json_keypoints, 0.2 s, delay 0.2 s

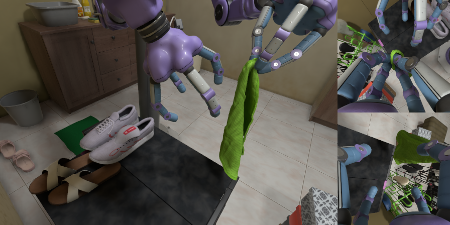R 694 9 336, 3 54 -84, 98 17 14, 132, tips 0 -74 180, 74 0 180, 0 78 179, -73 0 180. L 725 138 434, 16 -59 -79, -73 -61 31, 0, tips 0 6 180, 14 -6 179, 2 -13 181, -11 -2 182. Camera 1047 -163 572, -77 23 -60, 25 97 5
{"right": {"points": [690.4, -55.6, 437.2, 619.8, -3.4, 325.5, 768.0, 22.2, 347.2], "thumb": [0.0, -73.8, 180.3], "index": [74.5, -0.2, 179.9], "middle": [0.1, 77.8, 179.3], "ring": [-73.5, -0.3, 180.1]}, "left": {"points": [706.2, 209.0, 528.9, 717.8, 131.6, 437.4, 732.5, 143.8, 431.2], "thumb": [0.0, 6.0, 180.3], "index": [14.4, -5.8, 179.3], "middle": [2.5, -13.5, 181.5], "ring": [-10.5, -2.0, 181.6]}}

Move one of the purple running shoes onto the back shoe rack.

{"right": {"points": [678.0, -80.3, 447.9, 602.5, -28.9, 335.6, 760.6, -1.6, 358.8], "thumb": [0.0, -81.1, 178.5], "index": [81.4, 0.2, 178.2], "middle": [0.2, 81.1, 178.6], "ring": [-81.1, -0.3, 178.3]}, "left": {"points": [706.0, 208.8, 528.6, 717.7, 131.3, 437.2, 732.3, 143.4, 431.0], "thumb": [0.0, -22.7, 160.8], "index": [-22.2, -0.2, 152.2], "middle": [0.1, 27.6, 150.1], "ring": [31.0, 0.4, 148.4]}}
